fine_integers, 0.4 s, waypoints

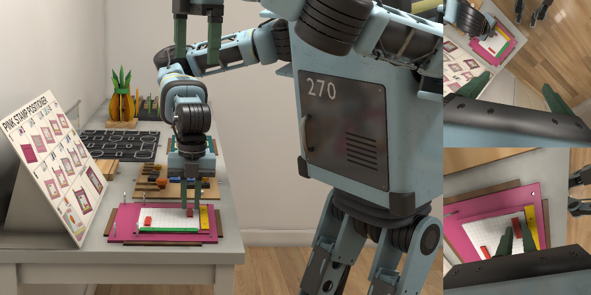R 332 -218 857, 1 0 -100, -87 49 -1, 19. L 430 -43 1228, 0 0 -100, 0 100 0, 110. Base. Camera 979 879 1325, -54 -81 -25, -84 55 4
33171,-21828,85661,-15802,27120,-80,1897,43045,-4313,122807,-24,-31413,16,11000,0,0,0

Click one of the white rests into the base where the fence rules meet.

28989,-26810,87293,-15843,27196,-83,2497,43026,-4328,122816,-23,-31416,13,11000,-8,4,-1
